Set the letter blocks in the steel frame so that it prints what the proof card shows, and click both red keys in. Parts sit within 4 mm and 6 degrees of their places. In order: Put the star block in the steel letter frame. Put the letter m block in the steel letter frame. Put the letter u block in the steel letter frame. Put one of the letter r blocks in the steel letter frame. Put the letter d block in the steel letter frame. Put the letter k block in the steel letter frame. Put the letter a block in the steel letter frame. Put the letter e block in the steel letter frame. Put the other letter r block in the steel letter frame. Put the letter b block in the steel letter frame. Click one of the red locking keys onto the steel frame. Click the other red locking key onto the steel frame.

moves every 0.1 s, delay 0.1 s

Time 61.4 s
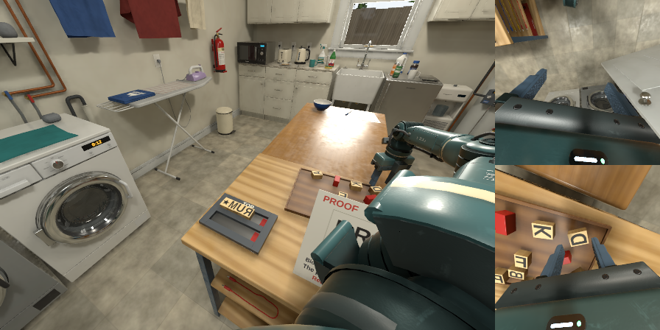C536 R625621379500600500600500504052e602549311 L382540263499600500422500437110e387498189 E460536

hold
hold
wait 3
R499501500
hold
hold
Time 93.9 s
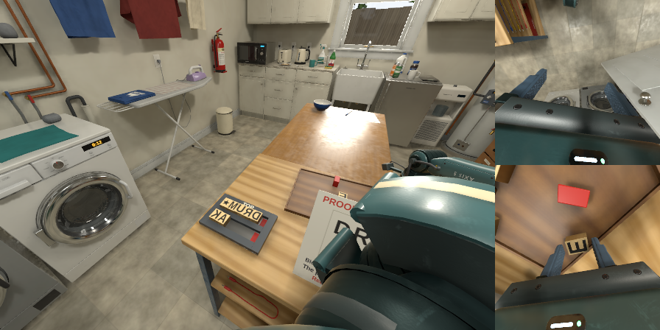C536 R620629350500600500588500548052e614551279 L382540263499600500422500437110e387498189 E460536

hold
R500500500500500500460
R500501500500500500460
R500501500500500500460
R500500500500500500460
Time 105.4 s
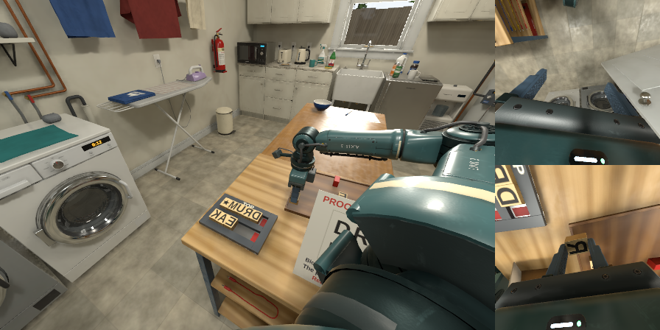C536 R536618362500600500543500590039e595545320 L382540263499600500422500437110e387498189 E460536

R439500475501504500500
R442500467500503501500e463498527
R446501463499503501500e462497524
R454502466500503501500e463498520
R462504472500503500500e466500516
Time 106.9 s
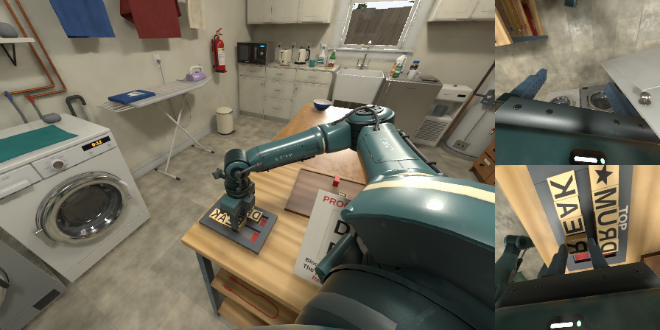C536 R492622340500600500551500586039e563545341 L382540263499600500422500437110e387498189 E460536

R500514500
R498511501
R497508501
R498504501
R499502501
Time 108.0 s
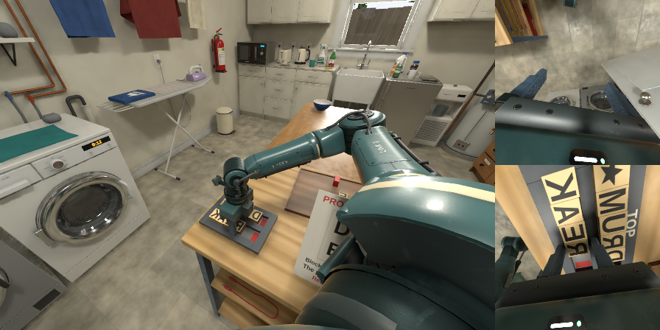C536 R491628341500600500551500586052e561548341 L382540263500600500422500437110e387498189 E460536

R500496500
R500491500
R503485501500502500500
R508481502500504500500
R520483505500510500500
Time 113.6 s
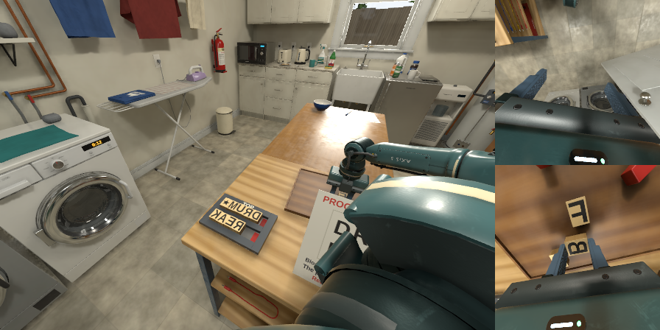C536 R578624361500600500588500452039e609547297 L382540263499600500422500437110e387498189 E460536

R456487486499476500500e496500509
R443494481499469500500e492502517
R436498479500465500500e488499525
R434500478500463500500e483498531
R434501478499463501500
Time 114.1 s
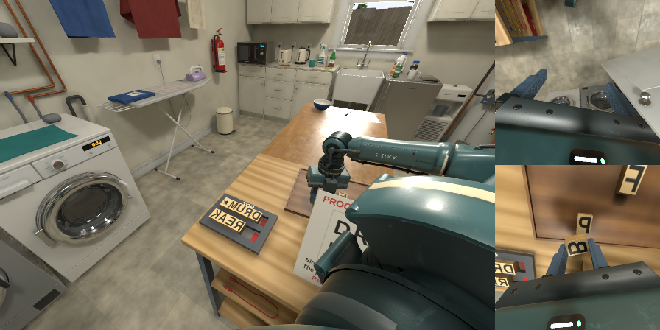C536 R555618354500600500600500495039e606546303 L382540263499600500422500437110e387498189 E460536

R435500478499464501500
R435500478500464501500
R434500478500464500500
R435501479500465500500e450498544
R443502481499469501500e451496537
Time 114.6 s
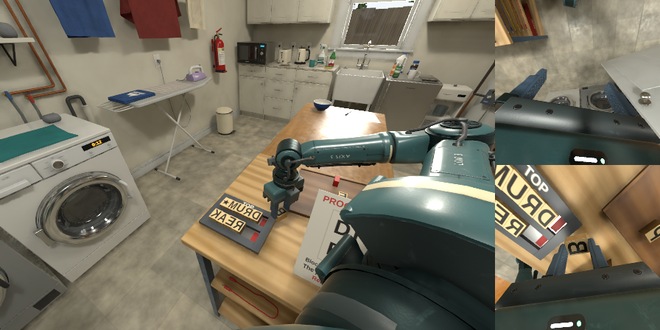C536 R524618344500600500585500552039e590546325 L382540263499600500422500437110e387498189 E460536

R454504484499474501500
R469506489500482501500
R482508494500490501500
R492507498
R497505500500499500500
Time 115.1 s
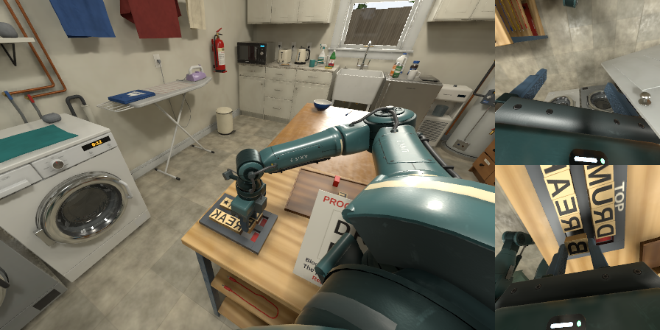C536 R500620336500600500553500585039e571545338 L382540263499600500422500437110e387498189 E460536

hold
hold
R501500500
hold
hold
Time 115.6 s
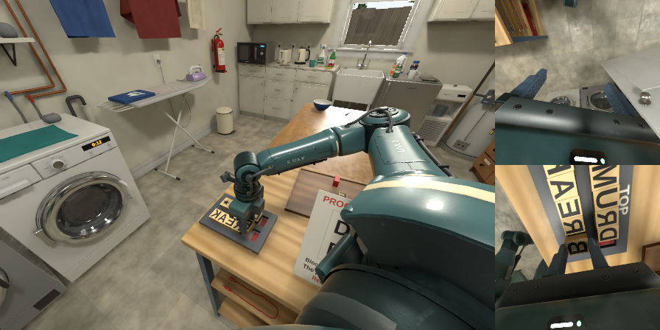C536 R498622336500600500551500586039e569546338 L382540263499600500422500437110e387498189 E460536

hold
R500504500
R501509499
R501513499
R500513500
R498511501
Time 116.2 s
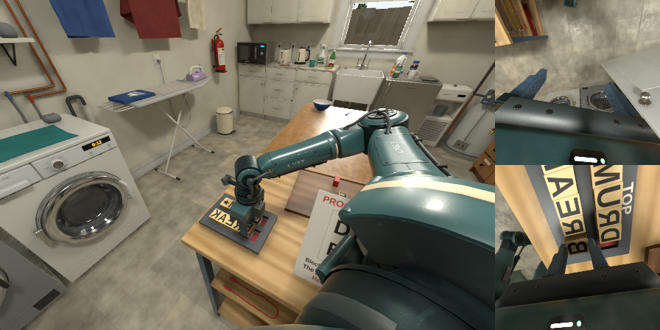C536 R499625336500600500551500586039e569547338 L382540263499600500422500437110e387498189 E460536

R497508501
R498504501
R499501501
hold
hold
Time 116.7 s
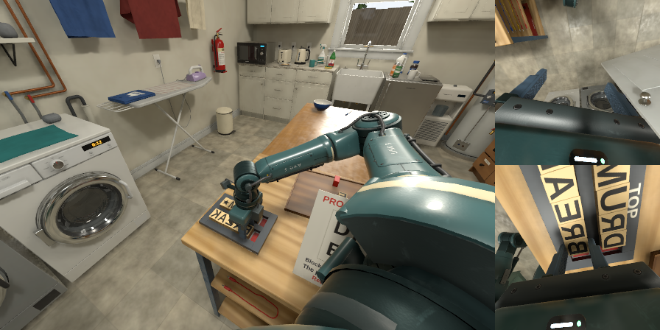C536 R498628336500600500551500586039e567548339 L382540263499600500422500437110e387498189 E460536

R499500501500500500513
hold
R500500500
hold
R501496500
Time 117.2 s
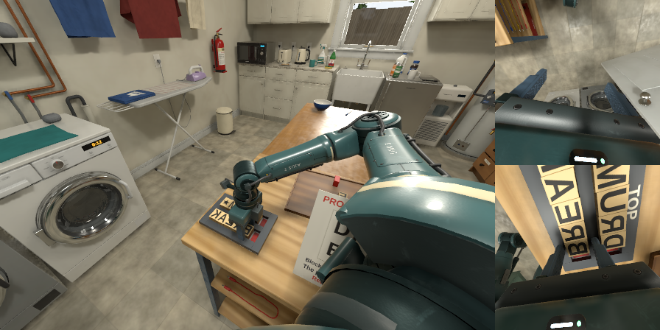C536 R498628337500600500551500586052e567548339 L382540263499600500422500437110e387498189 E460536

R500491500
R503485502
R509481506
R521482513
R535488522
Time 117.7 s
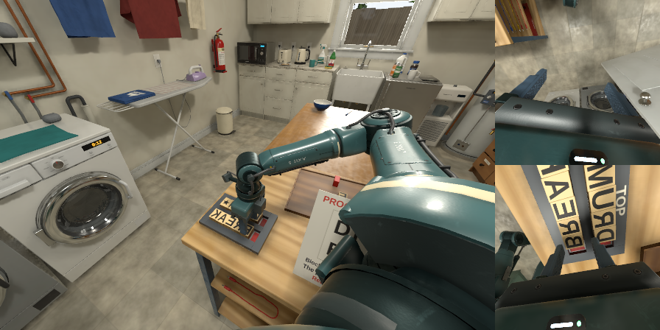C536 R500622338500600500551500586052e570546338 L382540263499600500422500437110e387498189 E460536

R546494530
R553498534
R556499535
R557500536
R556500535
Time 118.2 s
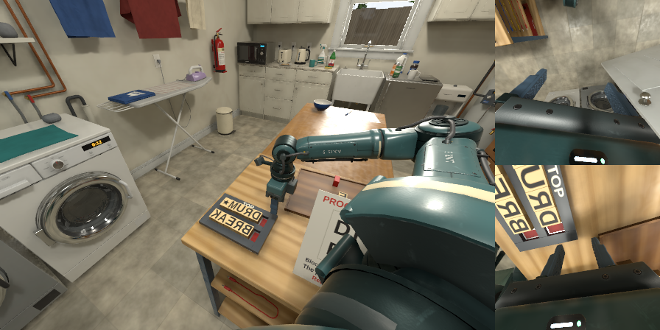C536 R526619354500600500551500586052e590546325 L382540263500600500422500437110e387498189 E460536

R555500536501499499500
R555500536
R556500536
R556500535
R556500535500499500500
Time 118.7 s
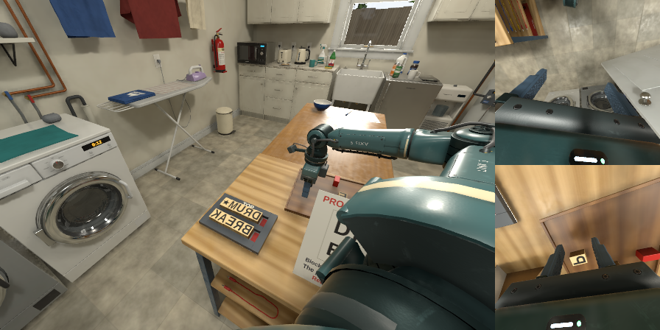C536 R556619372500600500551500586052e599545315 L382540263499600500422500437110e387498189 E460536

R555500535
R555500535
R551500533
R545501529
R533502522
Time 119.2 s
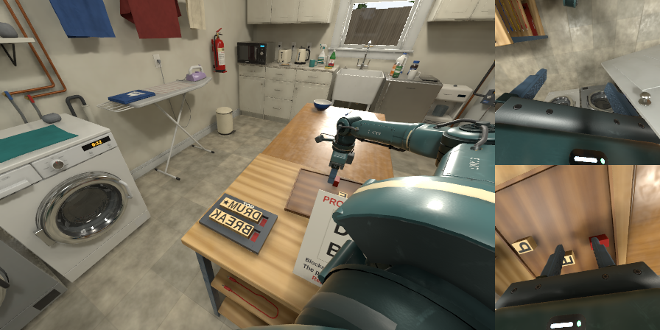C536 R584619389499600500550501587052e597545317 L382540263499600500422500437110e387498189 E460536

R521503514
R510503507
R504502503
hold
hold
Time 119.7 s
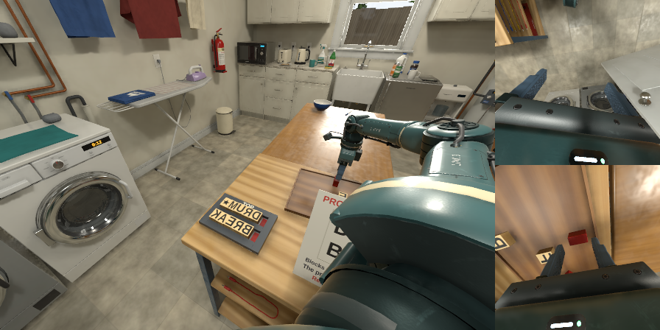C536 R592620394500600500550500587052e593546322 L382540263499600500422500437110e387498189 E460536

hold
hold
hold
R500501500
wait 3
R499504500
R499508500
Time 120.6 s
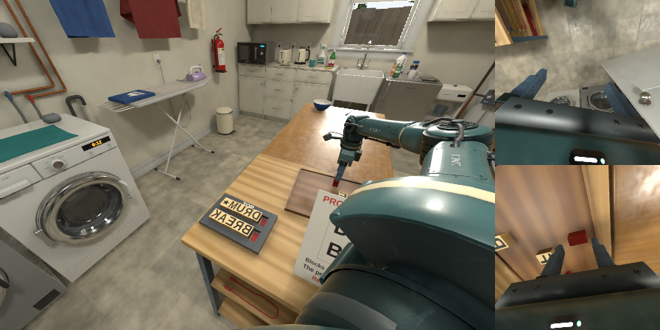C536 R592620394500600500550500587052e593546322 L382540263499600500422500437110e387498189 E460536

R500514501
R501517501
R500516500
R500511500
hold
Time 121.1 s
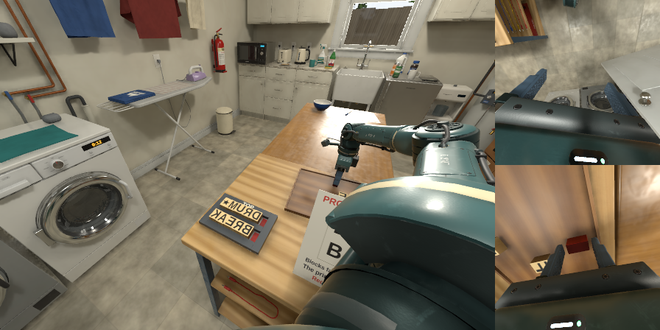C536 R592628395500600500550500587052e591548324 L382540263499600500422500437110e387498189 E460536

R500501500
hold
R500500500500500500460
R500500500500500500460
R500501500500500500460
R500501500500500500460
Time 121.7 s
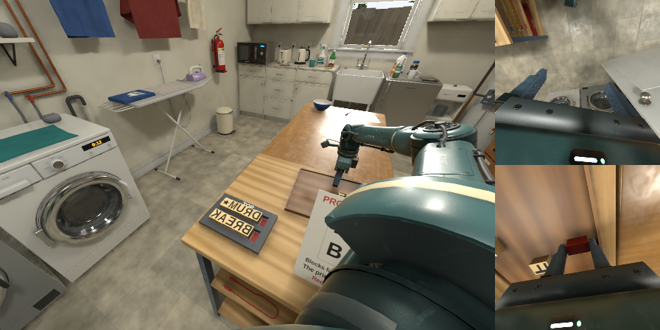C536 R592628395500600500550500587040e590548324 L382540263499600500422500437110e387498189 E460536

R500501500500500500490
R500501500500500500490
R500501500500500500490
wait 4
R500494500
R499487500
R497477498
R491473494
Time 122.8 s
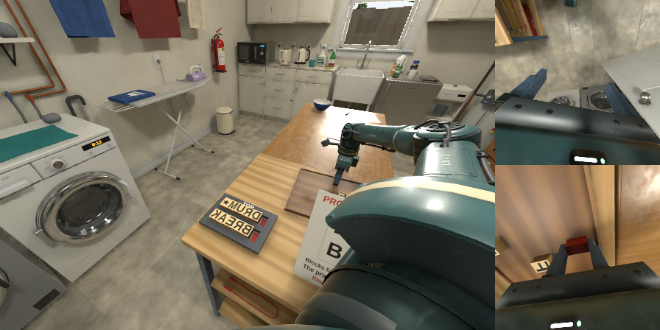C536 R592626394500600500550500587039e591547323 L382540263499600500422500437110e387498189 E460536

R477477486
R462484477
R452492470
R446497467
R443501465
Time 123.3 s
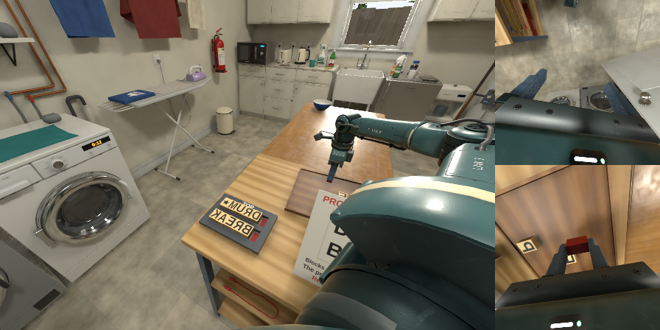C536 R580616387501600501550499587039e598545316 L382540263499600500422500437110e387498189 E460536

R443501464
R443501464
R443501464
R443501464499501501500
R444500465
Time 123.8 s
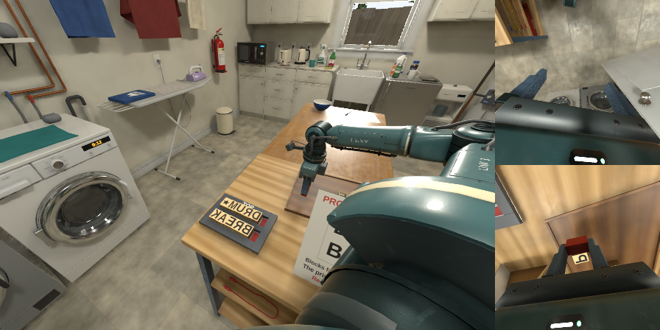C536 R548616368501600501550499587039e598544316 L382540263499600500422500437110e387498189 E460536

R444500465
R446501466
R452502470e475504523
R462503476e476501521
R474505484
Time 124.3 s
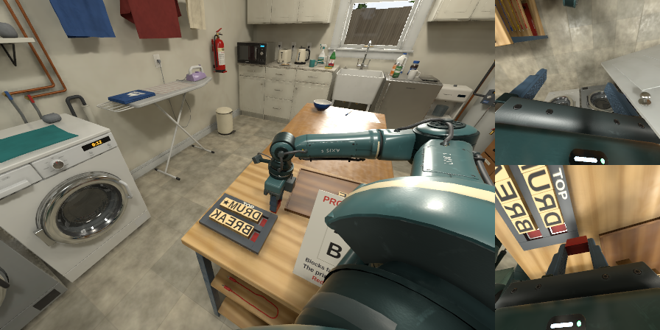C536 R520617351500600500551500586039e588547326 L382540263499600500422500437110e387498189 E460536

R485506490
R493505495
R498504499
hold
hold
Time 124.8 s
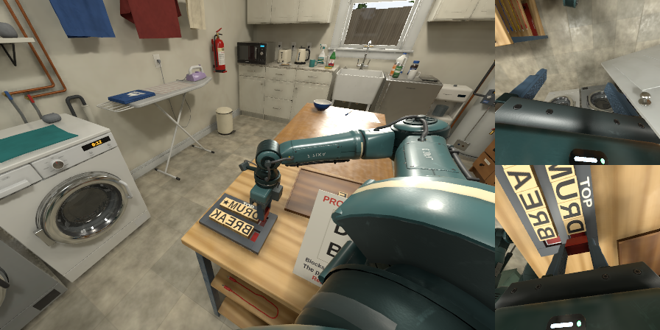C536 R512619346500600500551500586039e582547331 L382540263499600500422500437110e387498189 E460536

hold
hold
hold
R501499500
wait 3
R499505501
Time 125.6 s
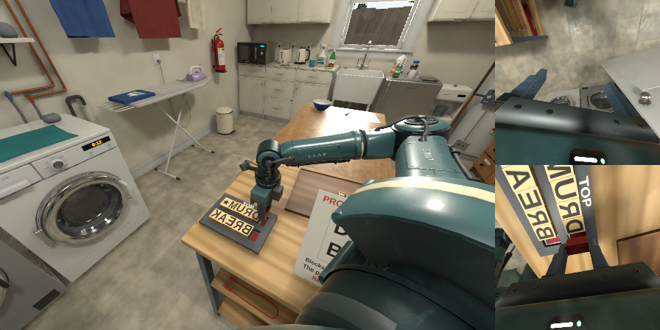C536 R512619346500600500551500586039e583547331 L382540263499600500422500437110e387498189 E460536

R499510501
R500514500500501500500
R500514499
R501513499
R501510500
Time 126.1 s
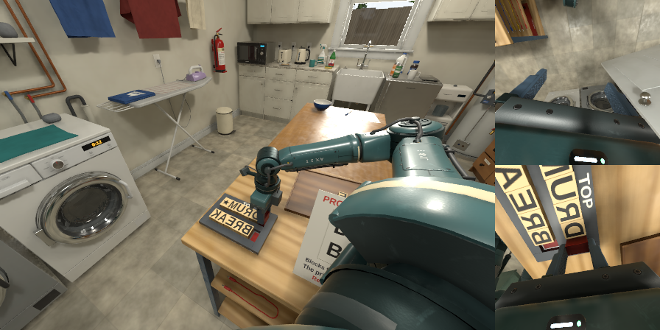C536 R512625346500600500551500586039e582549331 L382540263499600500422500437110e387498189 E460536

R501510500
R502511499
R502512499
R502512499
hold
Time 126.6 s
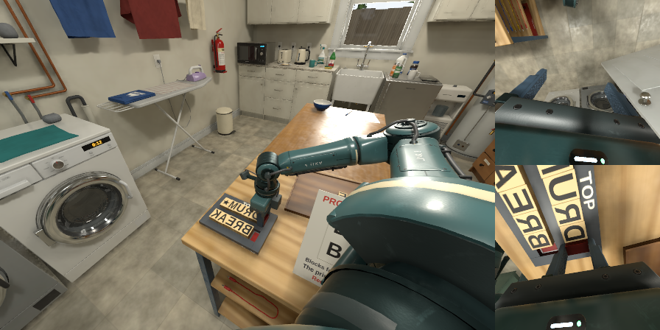C536 R512628347499600501551500586039e581550332 L382540263499600500422500437110e387498189 E460536

hold
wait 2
R501507500
R501503500
R501500500
R500498500
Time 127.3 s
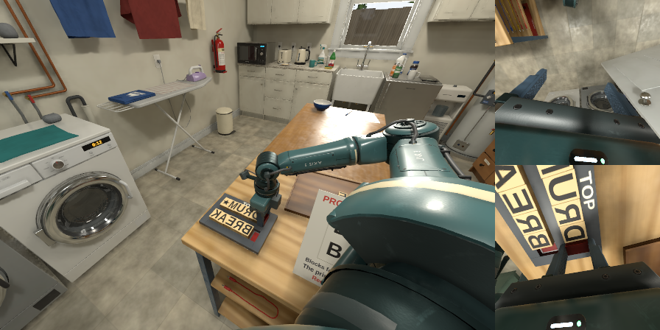C536 R512628347500600500551500586039e581550332 L382540263500600500422500437110e387498189 E460536

hold
hold
hold
R500498500500500500513
hold
hold
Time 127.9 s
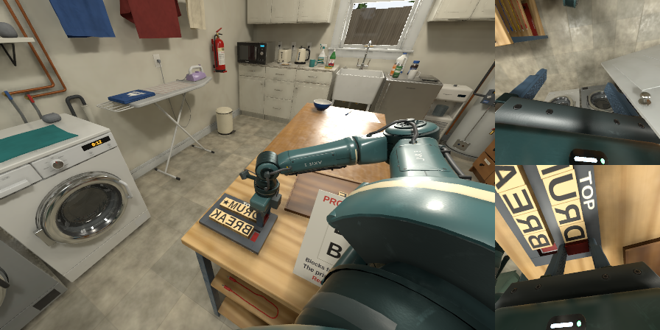C536 R512627346500600500551500586047e581550332 L382540263499600500422500437110e387498189 E460536

hold
R500499500
R500494500
R501489501
R506485502500501500500
R513484505500503500500
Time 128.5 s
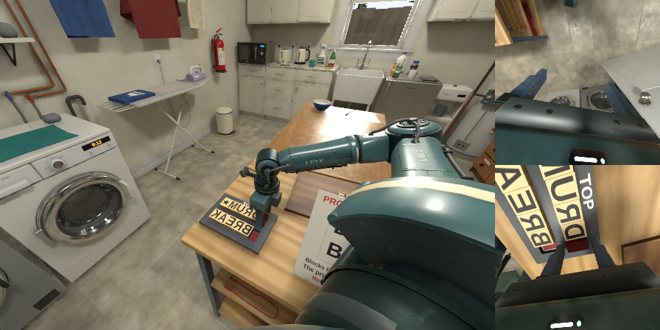C536 R512625346500600500551500586052e581549331 L382540263499600500422500437110e387498189 E460536

R526487510500507500500
R540491516500511499500
R552496520500514499500
R558499522500515500500
R560500522500516500500
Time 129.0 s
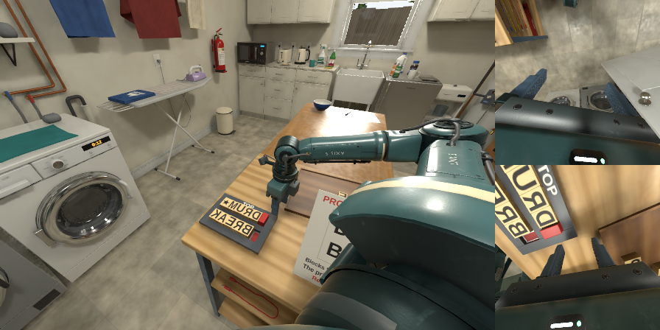C536 R528619352500600500563500577052e593546322 L382540263500600500422500437110e387498189 E460536

R561500521500516500500
R562500519500516499500e520496473
R562500517500517499500e517497475
R561500514500517500500e514499477
R563500513501516500500e512498478
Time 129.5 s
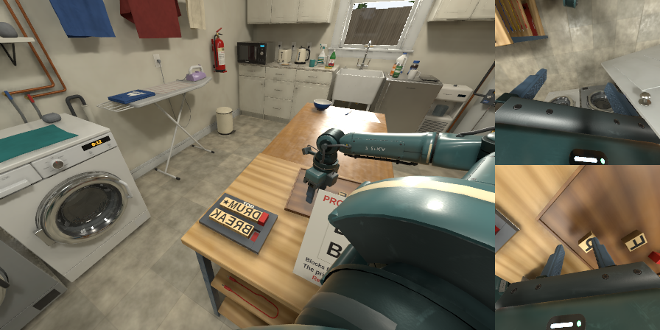C536 R556618361500600500581500558052e604543307 L382540263500600500422500437110e387498189 E460536

R564500510501516500500e510498480
R563500508500516499500e508498483
R563500507500516499500e505499489
R562500506500515499500e504501491
R554501504500513500500
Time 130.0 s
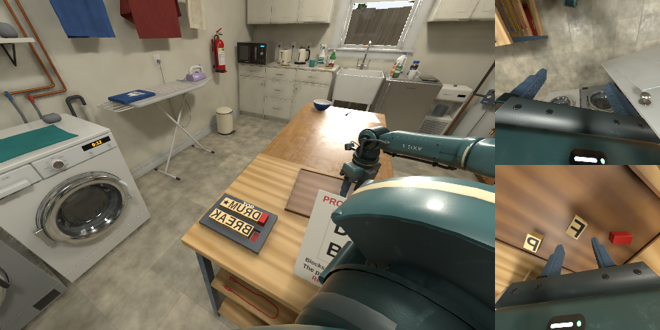C536 R593619367500600500596500529052e609542297 L382540263499600500422500437110e387498189 E460536

R544501503500511500500
R530502503501508499500
R517503502501505499500
R507502501
hold
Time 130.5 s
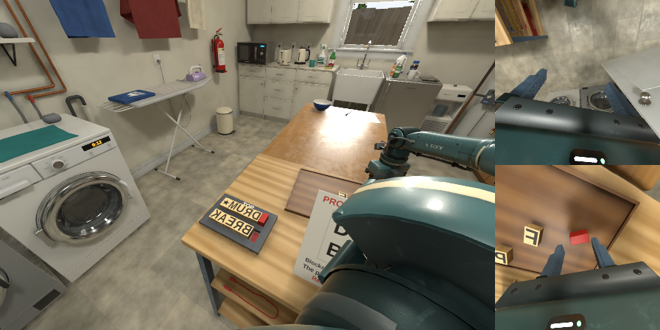C536 R613620368500600501599500511052e610543297 L382540263499600500422500437110e387498189 E460536

hold
hold
hold
R500504500
R500508501
R500514501
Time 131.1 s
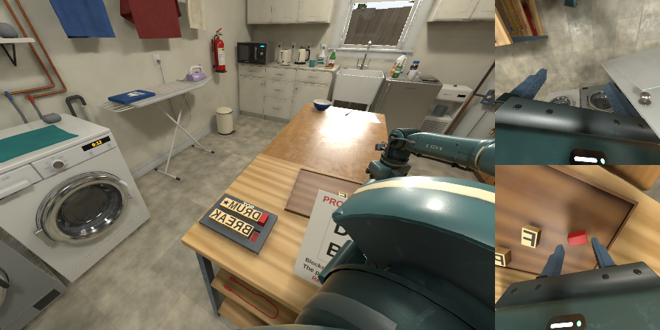C536 R613621368500600501599500511052e609543297 L382540263499600500422500437110e387498189 E460536

R501518501
R501516501
R500510501
R500505500
hold
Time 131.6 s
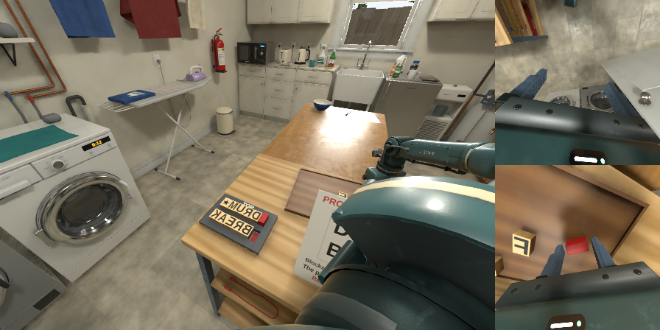C536 R614628368500600501599500511052e608544300 L382540263499600500422500437110e387498189 E460536

hold
R500500500500500500460
R500500500500500500460
R500500500500500500460
R500501500500500500460
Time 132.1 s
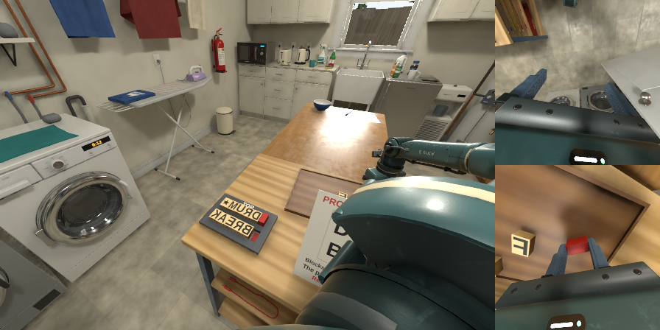C536 R614628368500600501599500511040e608544300 L382540263499600500422500437110e387498189 E460536

hold
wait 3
R500494500
R499486500
R494477499
R486472497e505498489
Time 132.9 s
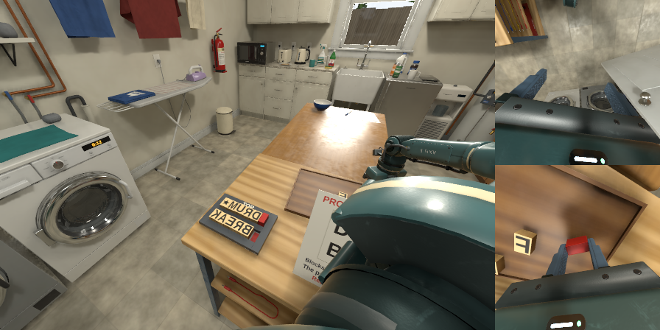C536 R613626368500600501599500511039e608543299 L382540263499600500422500437110e387498189 E460536

R469477494499498500500e504498489
R451485490499496500500e503499492
R439494487499495500500
R434498487500495501500
R432501485500494501500
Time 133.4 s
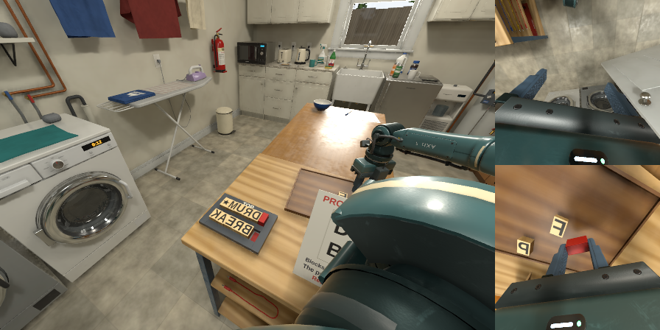C536 R595616365501600500599499516039e610542295 L382540263499600500422500437110e387498189 E460536

R431501484500493501500
R432500482500490501500e492504518
R433500480500487500500e489507523
R435500478499484500500
R434500476499482501500
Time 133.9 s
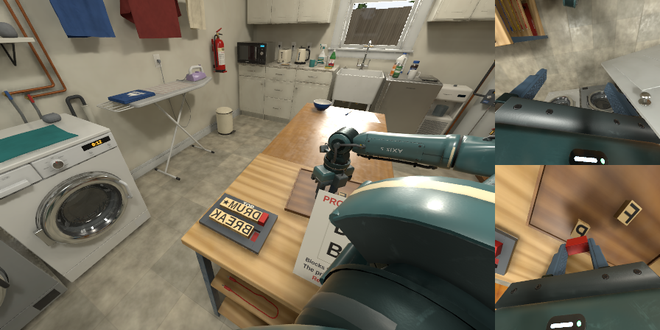C536 R559616357501600501595499531039e607542303 L382540263499600500422500437110e387498189 E460536

R435501474499479501500
R436501471500476500500
R438500470500474500500
R439500470500474501500
R446502473499477501500
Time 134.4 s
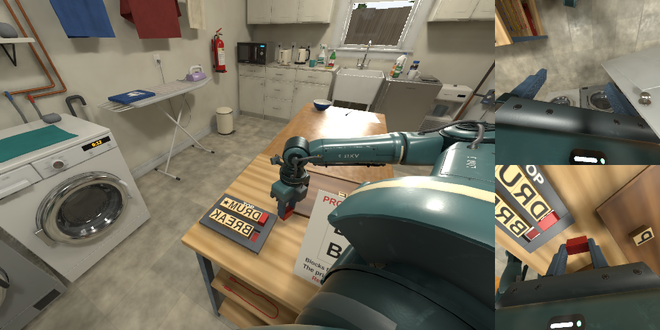C536 R529616345501600500579499562039e594545321 L382540263499600500422500437110e387498189 E460536

R455503478499481501500
R469505485500487500500e471505520
R482506491500492500500e481501512
R492506496500496501500
R497504498
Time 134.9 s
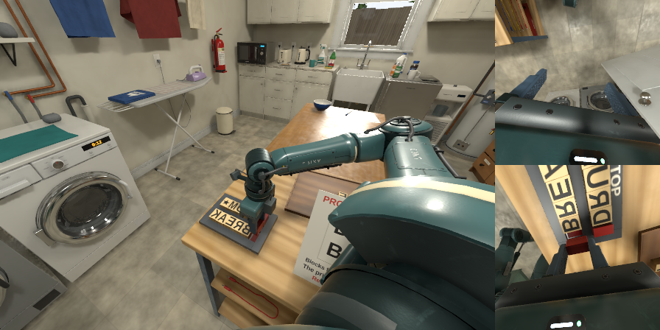C536 R505618333501600500552499585039e578549334 L382540263499600500422500437110e387498189 E460536

hold
R500501500
hold
hold
hold
